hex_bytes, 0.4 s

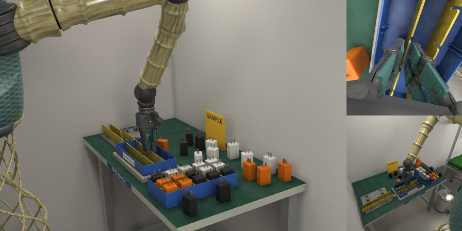R -129 606 1559, 0 100 0, -88 0 -48, 13. Base. Camera 674, -2 29 96, 100 5 0

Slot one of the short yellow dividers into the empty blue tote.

4FF8926DD8047F97FFBFF800800800
